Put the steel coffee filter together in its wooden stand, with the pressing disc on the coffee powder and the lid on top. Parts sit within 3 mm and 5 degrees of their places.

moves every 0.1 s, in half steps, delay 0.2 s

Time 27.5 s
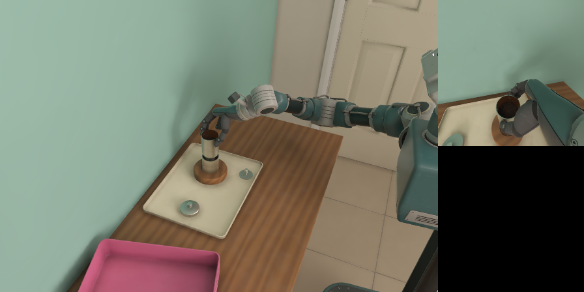C540 R497711512456584468442500582050t515513624i524578625m506578625r490543555l478542551e597709546

R501518498
R501514498
R501508498
hold
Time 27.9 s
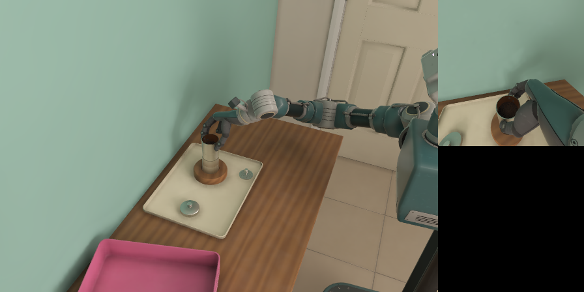C540 R497715512456584468442500582050t515513624i524578625m506578625r490543555l478542551e599711546

hold
Rt500509499i500495499m500496499
R502498497t499500500i500500501m500499500
Rt500499500i500501500m500501500
Rt500499500i500502500m500502500
Rt500499500i500502500m500502500
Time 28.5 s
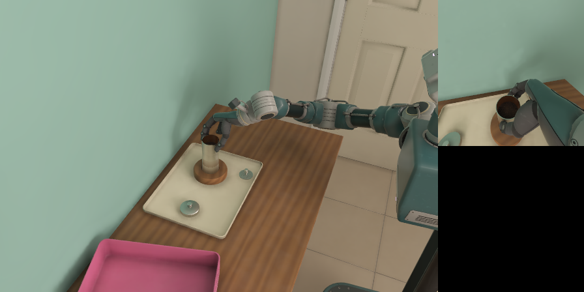C540 R497715512456584468442500582054t515511624i524580626m506580625r490543555l478542551e599711546

R501492498t500498500i500503500m500503500
R506470501t500493500i500509500m500508500r500498504l500499503
R512448507t500491500i500511500m500511500
R516440509r500498507l501498506
R515448506l500499503
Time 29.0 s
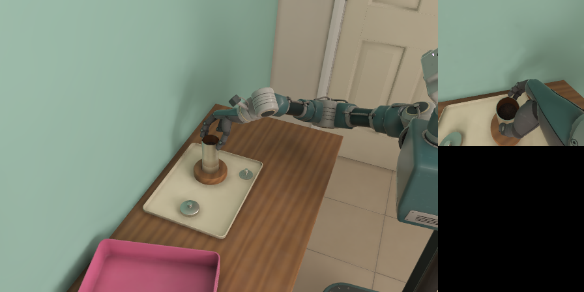C540 R498709513455584468442500582069t515505624i524589626m506588625r490541559l478541553e598708547

R508468502r500500504l500500503
R504490498r500500502l500500502
Rr500500502
Rr500500502l501500501
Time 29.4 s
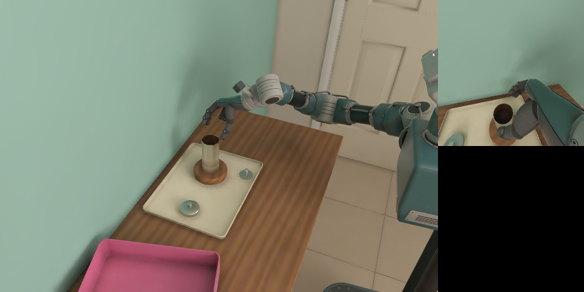C540 R500702515456584468442500582076t515501624i524592626m506592625r490541564l478540558e597705548

Rl501500501
Rt501499500i499502500m499495499
Rt500495501i496507500m498474491
Rt500490500i493511499m499459473
Rt500489499i493510498m501463458
Rm502481464l500500501
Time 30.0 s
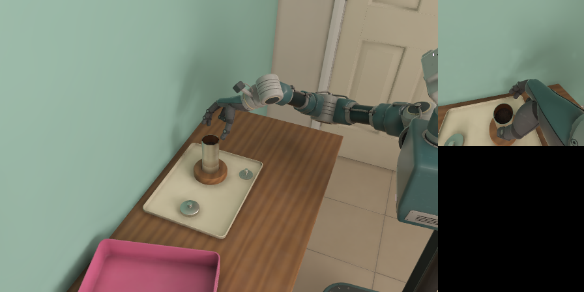C540 R500702514456584468442500582073t515497625i521598626m505573619r490541566l479540559e597705548

Rm501494479
R501498498
Rm500499496
hold
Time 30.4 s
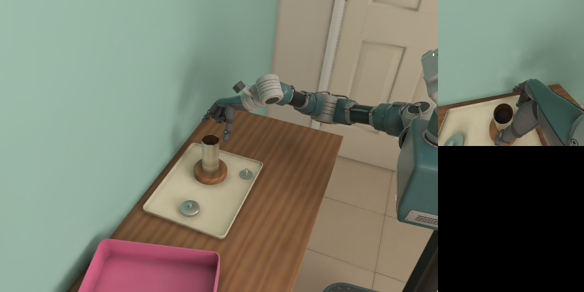C540 R500702514456584468442500582071t515488623i516605624m506544577r490541566l479540560e597705548

hold
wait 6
R521490496t500510501i499496501e509490512
R541488493501500498500t500516502i499490502e518494517
R564516493504500498500t500516501i500489501e535512520
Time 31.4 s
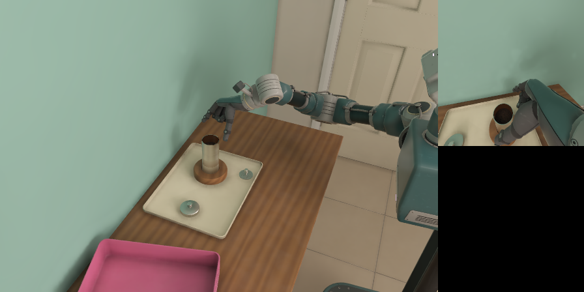C540 R500702514456584468442500582071t515489623i515605624m506544574r490541566l479540560e598705549

R577552491503500495500t500513500i500487500e555530524
R584568490503500495500t500512500i500490500e567536524
R584572490503500495500t500513500i500489500e573530525
R579576490503500495500t500512500i500488500
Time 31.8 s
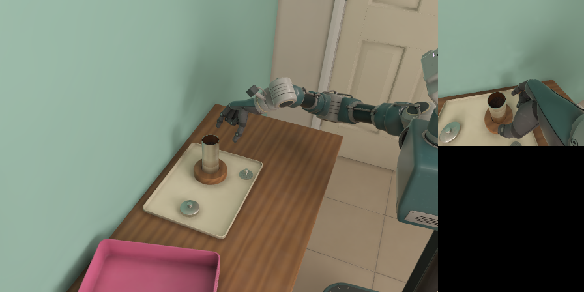C540 R514708513457585470443500582043t515508624i515589625m506544574r490541566l479540560e609710554

R570578489503500495500t500510500i500489500
R548570493t500508500i500488500
R524558495501500498500t500500499i500496499
R509536496t501507498i501490498m500500498r500500498l500500498
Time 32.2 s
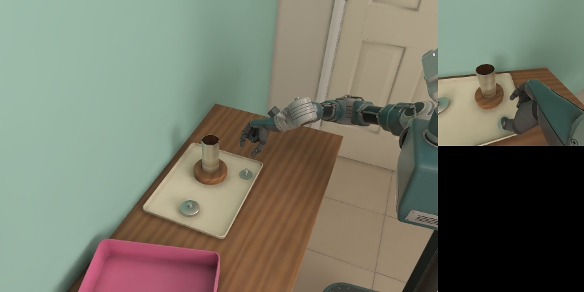C540 R531725512460587472443500582022t515522625i515575626m506544574r490541566l479540560e623715557

Rt500499500i500499500m500500501r500499500l500499500
Rt500504500i500495500m500500499r500500499l500500499
R501498498t500509498i501490498m500500497r500500497l501500498
Rt500499500i500501500m500500501r500500501l500500501
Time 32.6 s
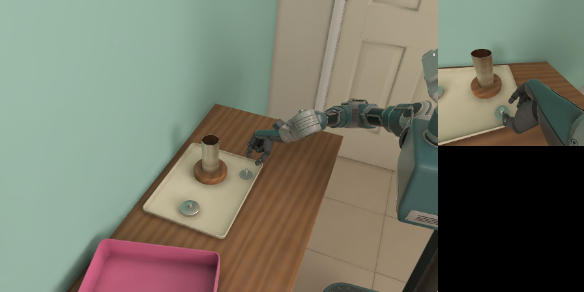C540 R532731511460587472443500582015t515526624i515568625m506543574r490540565l478539559e625717557

Rt500497501i499504501
Rm500500502r500500502l500500502
Rm500500501
R500502500
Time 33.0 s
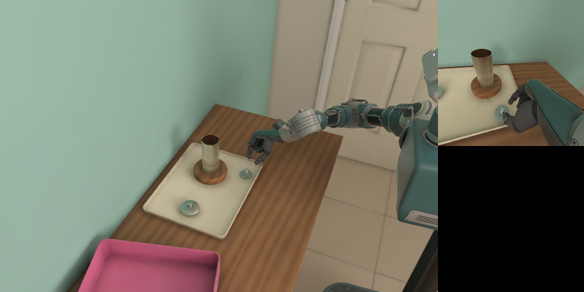C540 R532731512460587472443500582014t515526624i515568625m506543574r490540566l478539560e625717557

R494516503
R486530504
R483534497
R484532491
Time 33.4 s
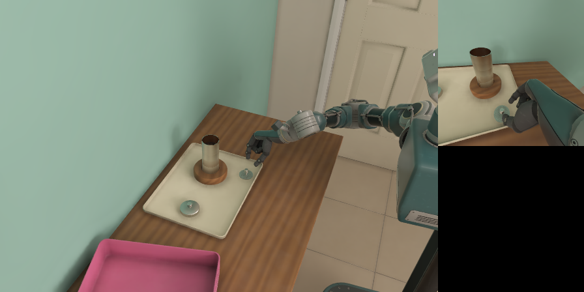C540 R531735512460587472443501582014t515526624i515568625m506543575r490540566l479539560e626718556

R488530489e495508493
R492522491
R496512495
hold
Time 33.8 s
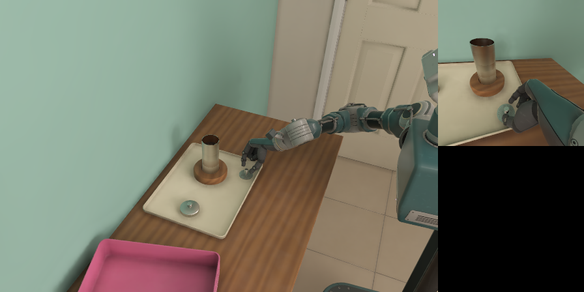C540 R528741511460587472443500582014t515526624i515568625m506543575r490540566l479539560e625720554

hold
R500498496
hold
hold
hold
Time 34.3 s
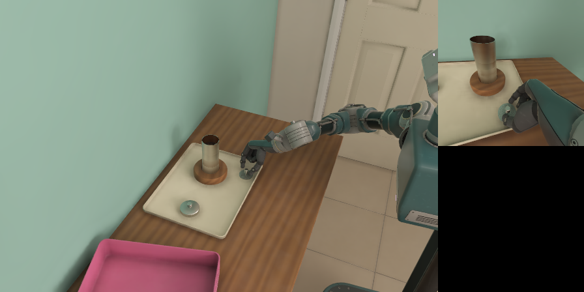C540 R528742511460587472443500582014t515526624i515568625m506543575r490540566l479539560e625721554

Rt500505500i500495500
hold
Rt500505500i501495500
Rt500504500i501495500
Rt500504500i501495500
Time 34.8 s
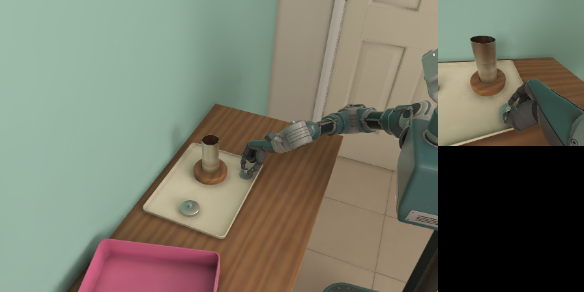C540 R527742511460587472443500582007t515531624i515563625m506543575r490540566l479539560e625721554

Rt500504500i500495500
Rt500504500i500495500
Rt500501499i500498499
Rt500505498i501494498m500500498r500500499l500500499
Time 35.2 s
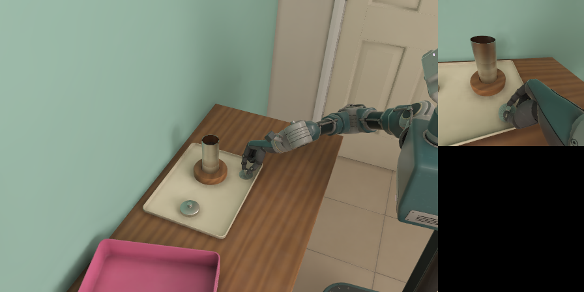C540 R527742511460587472443500582002t515534625i516559626m506543575r490540566l479539560e625721554

Rt501510496i502490496m500500497r500500497l501500497
R501484498t501511496i502490496m500500497
R501460498t501511497i502489496m500500497r500500497l501501497
R501432498m500500497r500500497
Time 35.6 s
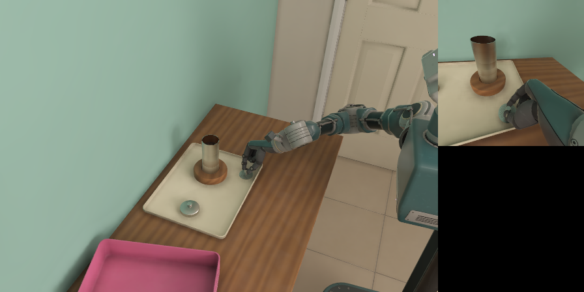C540 R527741511460587472443500582000t515535624i516557625m506543572r490540564l479539557e625721554

R502412497m500500497r500500497l500500498
R500400496m500500497r500500497l500500498e459462507
R499398497e456458505
R489402499m500500497r500501497l500501498e452458500
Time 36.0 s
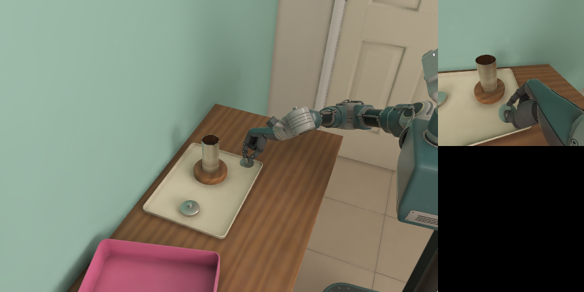C540 R527723511460587472443500582000t515535624i517558625m506544568r490540560l479540555e618715555

R472406500
R449422501m500500497l500501498
R426444501r499501499
R411466502
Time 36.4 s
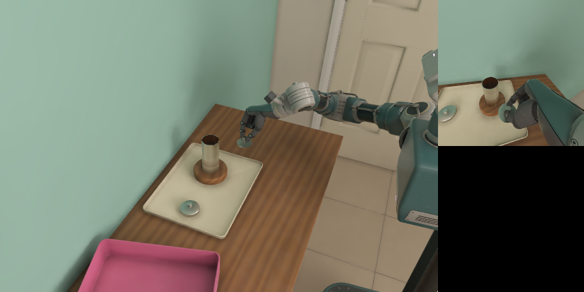C540 R521703511460587472443500582000t515535624i517558625m507544565r490541557l478541552e605706553

R405482506m500501499r500501499l500501499
R417498504
R442516501
R468520500501500503500t502510497r500501499
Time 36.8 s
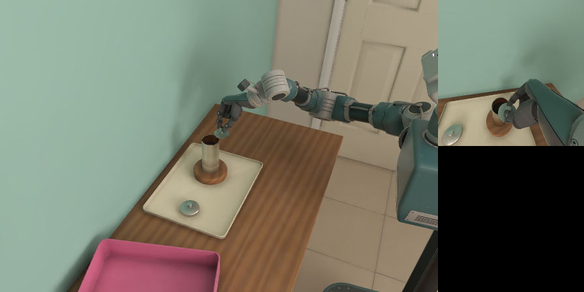C540 R502699512461588472443501582001t515535624i517558625m507544563r490542556l478542551e593702546

R488512500
hold
hold
hold
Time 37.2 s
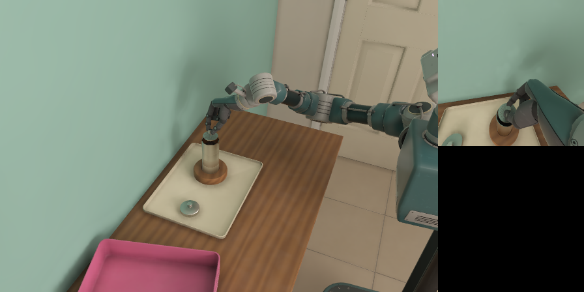C540 R497701513461588472442500582001t516535624i517558625m507545563r490543556l478542551e592702545

hold
R502506497e504498505
R503512495
R502520497
R502528497
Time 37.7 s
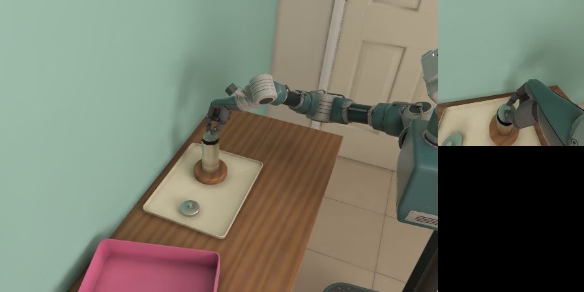C540 R497703513460587472443500582001t516535624i517558625m507545563r490543556l478542551e593703545

R502532497
R502530497
R501526498
R501522498
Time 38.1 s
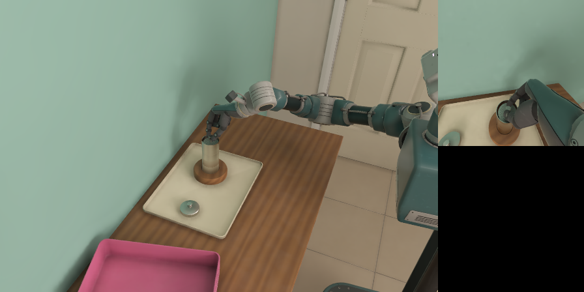C540 R497710513460587472442500582001t516535624i517558625m507545563r490543556l478542551e595706545

R501514498
hold
hold
Rt501508498i500492498
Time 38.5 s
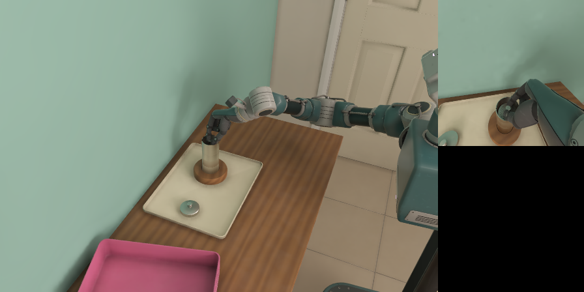C540 R497712513460587472442500582001t516535624i517558625m507545563r490543556l478542551e596708545

R500502496t500503499i500497499
Rt500499500i500501500
R502500497t500499500
Rt500498500i500502500
R501494498t500498500i500503500
R501472498t500497500
R500450491
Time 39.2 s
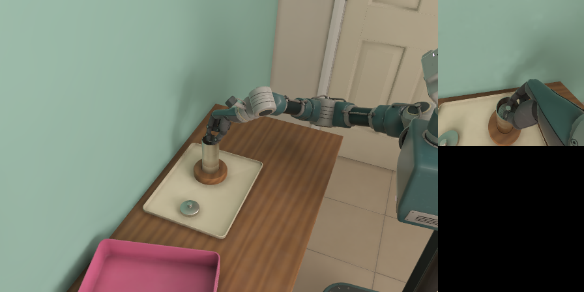C540 R497712513460587472442500582003t516533624i517559625m507545563r490543556l478542551e595707545

R491448463499496502500t500499500i500502500m500500502r500500503l501498502
R481460436496492502500i499501500m500499507r500499503l500499503e461480471
R473476413496490502500i499501500m500500505r500498507l501498506e457484462
R471490405497488505500t499499500m500500503r500499504l500499504
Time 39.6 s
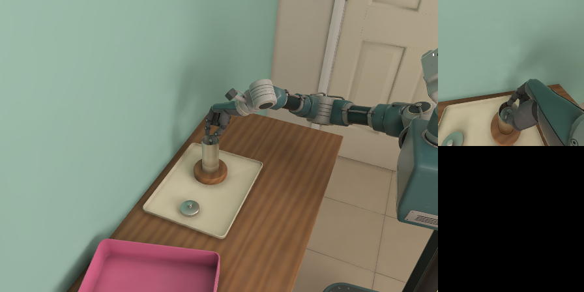C540 R496703508460587471441500581007t516531624i517562625m507544565r490542557l478541552e589703542

R470508403496486507500m500500502
R473528409494484506500r500500502l500500502
R479556428494484506500m500500502
R484580447493486508500m500500502r500500502e513546485
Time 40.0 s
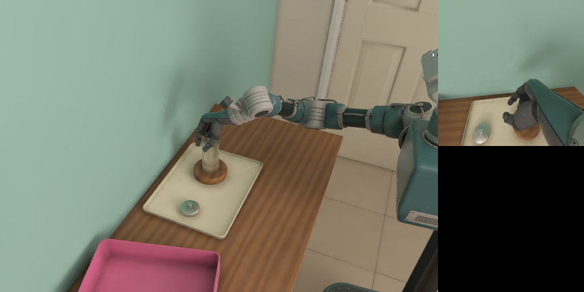C540 R489703488461585464433500574008t515530624i516563625m507544570r490541562l478540557e581704532

R491596467494486506500m500500502r500500502l500500501e525550496
R496596482497488505500m499500502e531552502
R500582491497492505500m499500502e529544502
R500560496498494503500m500500502r500499501l501499501e524530502
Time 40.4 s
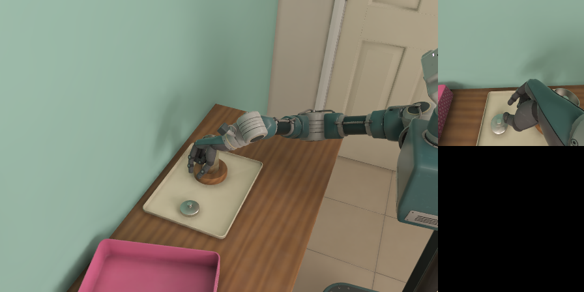C540 R486721477462582457425501567008t515530624i516563625m507544572r490541565l478540559e586715530

R501534498e513516501
R501512498
hold
hold
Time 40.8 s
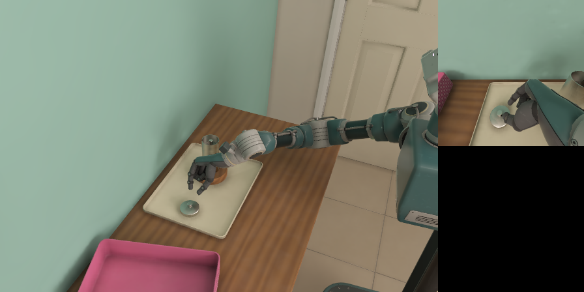C540 R486732477462580454423500564008t515530624i516563625m506544574r490540566l479539560e589719530

hold
R497514489t500494500i499506500
R490528481i499507500
R487534479
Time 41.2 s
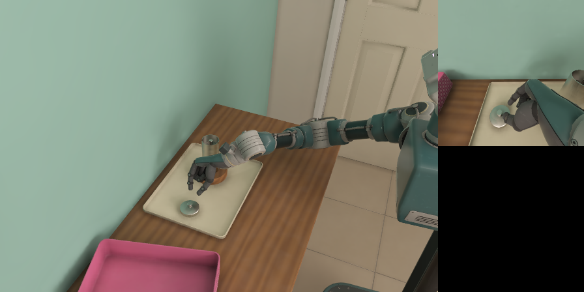C540 R485733476462580454423500564010t515529624i516564625m506544574r490540566l479539560e589719529

R487530479
R489526482
R492520486
R495510493
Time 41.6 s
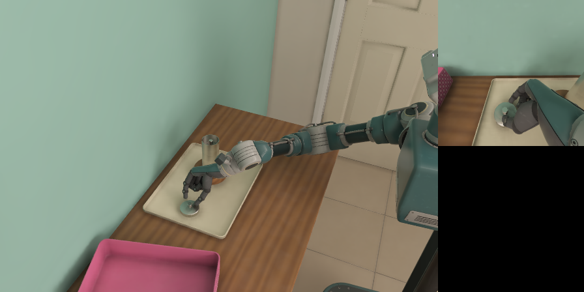C540 R482740472462580454423500564017t515524624i515570625m507544574r490540566l479539560e587722524

R500504496
hold
hold
hold
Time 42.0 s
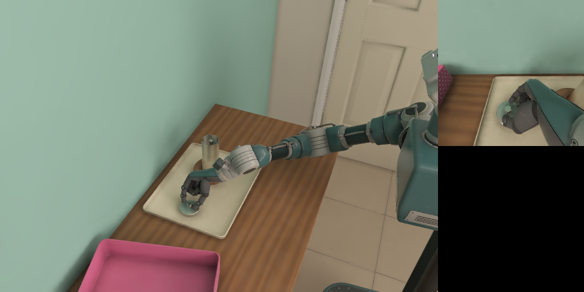C540 R481741471462580454423500564017t515524624i515570625m507544574r490540566l479539560e587722524

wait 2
Rt500504500i500495500
hold
Rt500504500i500495500
Rt500504500i500494500
Ri501495500
Rt500503500i501494500
